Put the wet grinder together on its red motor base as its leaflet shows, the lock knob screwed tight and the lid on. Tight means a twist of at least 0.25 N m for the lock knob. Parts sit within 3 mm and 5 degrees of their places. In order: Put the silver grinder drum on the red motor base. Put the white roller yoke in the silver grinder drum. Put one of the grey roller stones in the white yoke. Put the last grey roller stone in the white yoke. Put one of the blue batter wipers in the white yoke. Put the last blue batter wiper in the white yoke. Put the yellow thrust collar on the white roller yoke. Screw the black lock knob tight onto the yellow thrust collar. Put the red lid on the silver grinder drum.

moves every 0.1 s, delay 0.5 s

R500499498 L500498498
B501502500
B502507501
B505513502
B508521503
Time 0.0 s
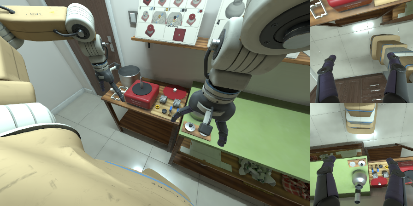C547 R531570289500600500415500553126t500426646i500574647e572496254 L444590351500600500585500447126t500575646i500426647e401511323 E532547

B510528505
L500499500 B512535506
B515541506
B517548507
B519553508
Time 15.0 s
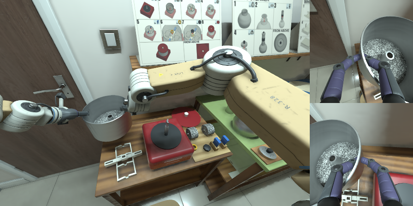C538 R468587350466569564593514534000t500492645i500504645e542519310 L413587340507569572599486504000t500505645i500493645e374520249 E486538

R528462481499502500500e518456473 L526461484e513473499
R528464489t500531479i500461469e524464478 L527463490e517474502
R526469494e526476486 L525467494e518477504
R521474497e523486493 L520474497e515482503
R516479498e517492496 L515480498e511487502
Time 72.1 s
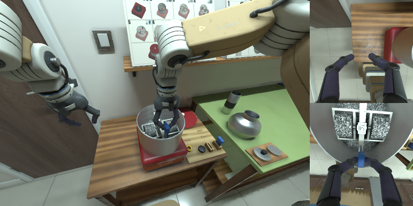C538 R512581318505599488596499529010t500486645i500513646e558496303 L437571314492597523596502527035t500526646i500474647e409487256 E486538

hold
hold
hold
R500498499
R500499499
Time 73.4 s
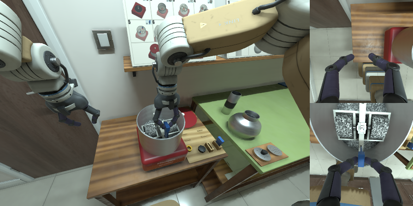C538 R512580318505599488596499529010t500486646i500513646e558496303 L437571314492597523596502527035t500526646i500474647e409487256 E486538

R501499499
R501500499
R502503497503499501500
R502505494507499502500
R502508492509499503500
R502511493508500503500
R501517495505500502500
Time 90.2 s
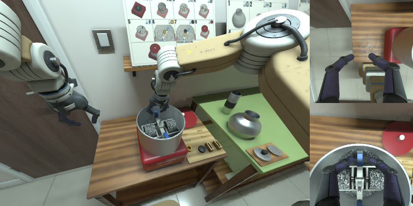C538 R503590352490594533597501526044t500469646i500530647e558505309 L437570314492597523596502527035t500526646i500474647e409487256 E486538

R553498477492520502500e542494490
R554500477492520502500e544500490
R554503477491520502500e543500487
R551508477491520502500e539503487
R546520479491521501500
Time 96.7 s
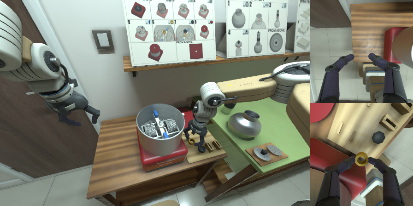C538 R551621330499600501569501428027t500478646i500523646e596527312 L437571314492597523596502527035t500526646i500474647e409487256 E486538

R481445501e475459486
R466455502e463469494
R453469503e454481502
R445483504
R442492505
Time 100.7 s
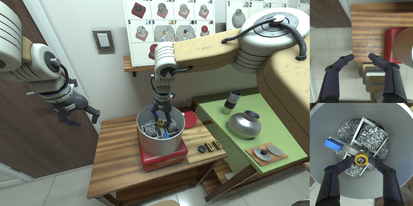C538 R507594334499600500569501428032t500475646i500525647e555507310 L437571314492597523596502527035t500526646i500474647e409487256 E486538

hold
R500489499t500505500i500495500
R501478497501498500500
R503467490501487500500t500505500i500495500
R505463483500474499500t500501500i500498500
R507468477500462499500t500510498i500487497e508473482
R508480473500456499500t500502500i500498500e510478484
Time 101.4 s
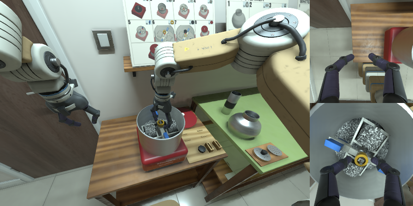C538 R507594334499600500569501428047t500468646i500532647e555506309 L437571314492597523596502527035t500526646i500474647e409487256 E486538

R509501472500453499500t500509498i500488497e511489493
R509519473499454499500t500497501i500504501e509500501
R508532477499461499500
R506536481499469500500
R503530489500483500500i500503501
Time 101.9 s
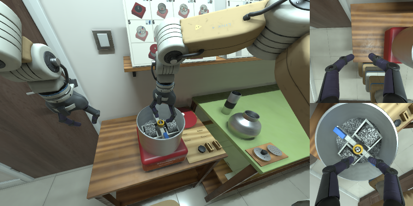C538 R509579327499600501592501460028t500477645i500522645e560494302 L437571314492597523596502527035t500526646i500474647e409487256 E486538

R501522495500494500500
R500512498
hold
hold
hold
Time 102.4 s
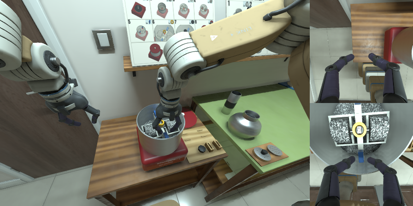C538 R513591316500600500596500527031t500476646i500524646e562497305 L437570314492597523596502527035t500526646i500474647e409487256 E486538

hold
Rt500505500i500495500
hold
Rt500505500i500495500
Rt500505500i500495500
Rt500505500i500495500
Rt500505500i500495500
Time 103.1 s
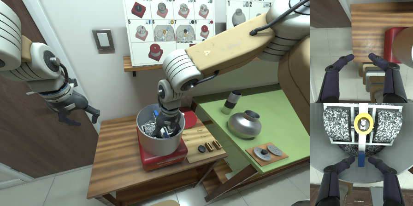C538 R513595316500600501596500529032t500475646i500525647e561499306 L437570314492597523596502527035t500526646i500474647e409487256 E486538

Rt500505500i500495500
Rt500505500i500495500
Rt500505498i500493497
Rt500512494i500481491
Rt500519490i500471484
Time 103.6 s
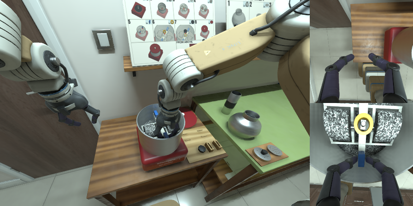C538 R513595316500600501596500529016t500484646i500517647e561499306 L437570314492597523596502527035t500526646i500474647e409487256 E486538

Rt500521489i500470483
Ri500470483
Ri500470484
hold
hold
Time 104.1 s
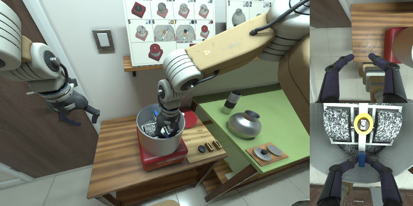C538 R513595316500600501596500529010t500487646i500514646e561499306 L437570314492597523596502527035t500526646i500474647e409487256 E486538

R500499499500502500500
R498499499500503500500
R498499499500504500500
R498498498500504500500
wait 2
R500499499
hold
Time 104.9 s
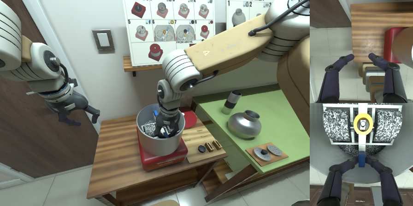C538 R512595316500600500597500525009t500488646i500514646e561499306 L437570314492597523596502527035t500526646i500474647e409487256 E486538

hold
hold
hold
R499499499
hold
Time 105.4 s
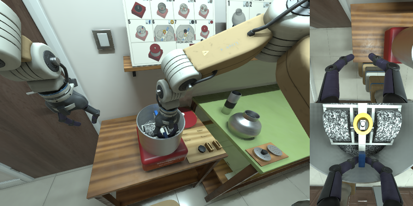C538 R512595315500600500597500523009t500488646i500514646e560499306 L437570314492597523596502527035t500526646i500474647e409487256 E486538

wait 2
Rt500511495i500484493
Rt500501500i500499500
Rt500498500i500502500
Rt500496500i500504500
Rt500490500i500508500
Rt500490500i500509500
Rt500493500i500505500
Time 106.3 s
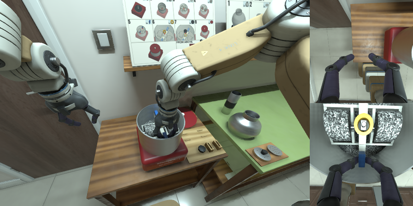C538 R512595316500600500597500524010t500487646i500514646e560500306 L437570314492597523596502527035t500526646i500474647e409487256 E486538

Rt500498500
hold
hold
R501491499t500488500i500512500
R501483499500501500500t500476500i500524500
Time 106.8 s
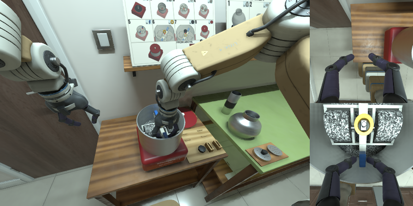C538 R511595316500600500597500524029t500477646i500523647e560500306 L437570314492597523596502527035t500526646i500474647e409487256 E486538

R502476502500507500500t500478500
R503472506500514500500
R506471512500524500500
R508474516500533500500
R508480519500537500500
R508485519500538500500
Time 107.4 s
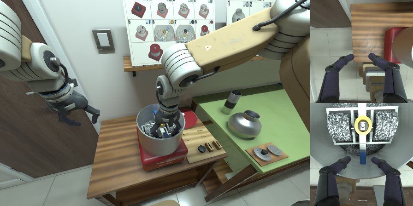C538 R512590316500600500598500520069t500456646i500542647e562497304 L437570314492597523596502527035t500526646i500474647e409487256 E486538

R508494518500538500500e500503503
R509501519500539500500
R509511518500538500500
R508519518501538500500
R508526518501537499500
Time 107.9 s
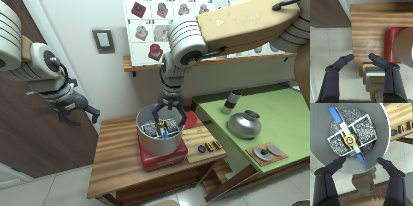C538 R515579324500600500594500466079t500452646i500548647e565494303 L437570314492597523596502527035t500526646i500474647e409487256 E486538

R507528516500535500500
R505527511500525500500
R503523506501515500500
R501519501
R501517499
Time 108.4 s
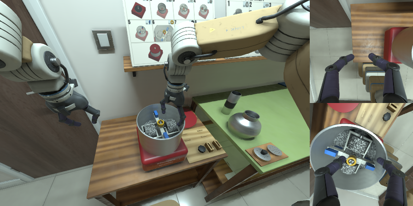C538 R519586334500600500552500414079t500452646i500548647e566502308 L437571314492597523596502527035t500526646i500474647e409487256 E486538

R500515498
R500512499
R500507498
hold
hold
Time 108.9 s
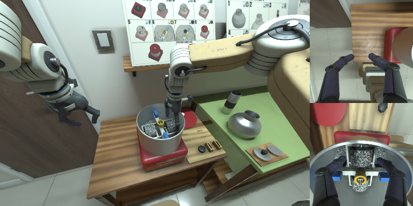C538 R521598338500600500528500404079t500452646i500548647e566510312 L437571314492597523596502527035t500526646i500474647e409487256 E486538

hold
R500498500500501500500t500506500i500489500
hold
Ri500495500
R500499499t500504500i500496500
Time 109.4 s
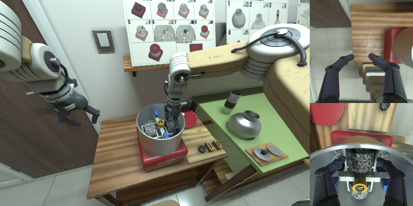C538 R521602338500600500528500404079t500452646i500548647e566512313 L437571314492597523596502527035t500526646i500474647e409487256 E486538

Rt500504500i500501500
Rt500504500i500499500
Rt500505499i500491499
R500499498500501500500t500510499i500481497
R500499497499503500500t500515498i500474495
R500498497498504500500i500476495
R500499497498504500500t500518497i500476495
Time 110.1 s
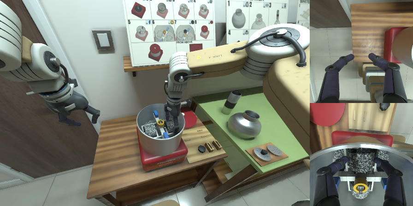C538 R521602338500600500528500404063t500460646i500540647e566512313 L437571314492597523596502527035t500526646i500474647e409487256 E486538

Rt500516498i500479496
Rt500514498i500481497
R501499498t500512498i500483497
Ri500484497
Rt500511499i500486498
hold
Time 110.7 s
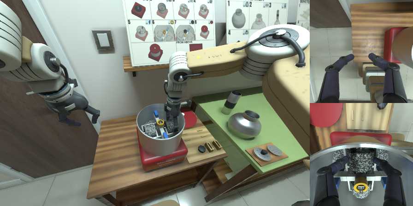C538 R520601338500600498523498403059t500460646i500536646e565513313 L437571314492597523596502527035t500526646i500474647e409487256 E486538

R501499497
Ri500485497
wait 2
Rt500506499i500493499
Rt500501500i500501500
Rt500498500i500503500
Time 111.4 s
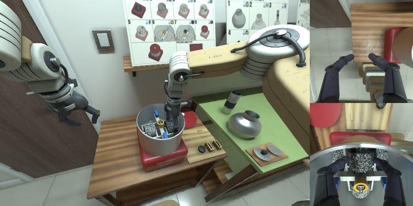C538 R521601337500600498523498403060t500459646i500536647e566513313 L437571314492597523596502527035t500526646i500474647e409487256 E486538

Rt500496500i500504500
Rt500492500i500510500
Rt500492500
R500499499500501500500t500497500
Rt500501500
Ri500501500
hold
Rt500501500
hold
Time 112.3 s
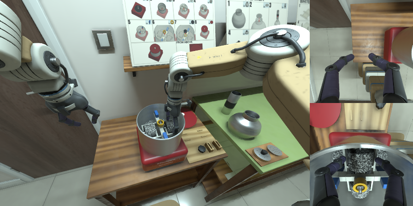C538 R521602337500600498523498403079t500450646i500546647e566513314 L437571314492597523596502527035t500526646i500474647e409487256 E486538

hold
R500489499t500511500i500489500
R500479499
R500466498500499500500t500499500i500499500
R503459497t500509499i500485498e497471485
R512454496500497500500t500503500i500497500e504465480
R523456493501496500500t500514498i500481497
R537470489500495500500t500499500i500503500
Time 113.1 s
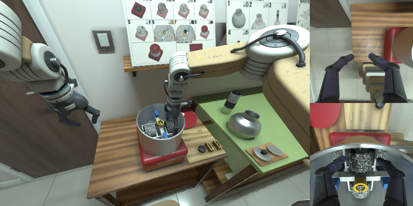C538 R521599337500600498522498402068t500458646i500543647e566511313 L437571314492597523596502527035t500526646i500474647e409487256 E486538

R547487487500495499500
R551506487500495499500i500509501
R548519488500495500500
R541530490500496500500
R536539492500496499500
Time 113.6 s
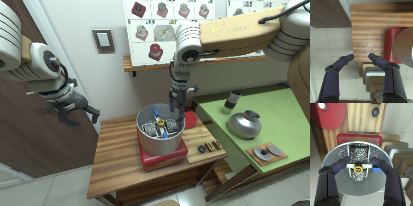C538 R527579335500600499526499404043t500468645i500528645e574496304 L437570314492597523596502527035t500526646i500474647e409487256 E486538

R528544494500497499500
R524548495500497500500
R521547496501497500500
R521548497501497500500
R521548497501497500500e516539506
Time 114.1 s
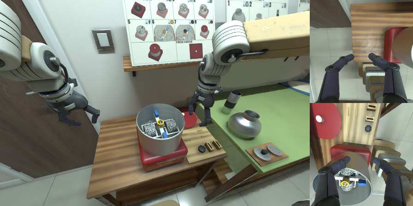C538 R550587330500600499534499406055t500464646i500536646e595503302 L437570314492597523596502527035t500526646i500474647e409487256 E486538

R521549497501498500500e518545504
R519546496501498500500e516542501
R516544497501498500500e512537500
R509533498e505527501
R503523499e499517503
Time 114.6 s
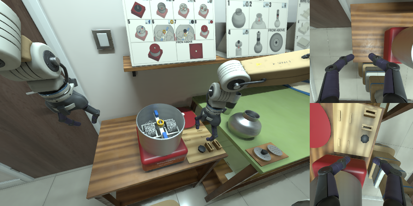C538 R562612329500600499539499408055t500464646i500536646e605519305 L437570314492597523596502527035t500526646i500474647e409487256 E486538

R499512499e498510503
hold
hold
hold
hold
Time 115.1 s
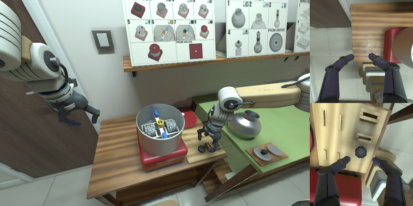C538 R570634328500600499542499409055t500464646i500536646e609536306 L437570314492597523596502527035t500526646i500474647e408487256 E486538

hold
R499498499
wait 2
R499506499
R498515499
R498520499
R499518499501500500500
R499510499
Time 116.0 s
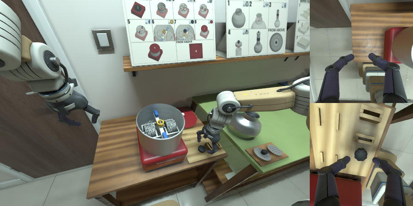C538 R570636328500600500542500409055t500464646i500536646e609536306 L437570314492597523596502527035t500526646i500474647e409487256 E486538

R499503499
hold
R500498499
Rt500506500i500494500
Rt500512500i500488500
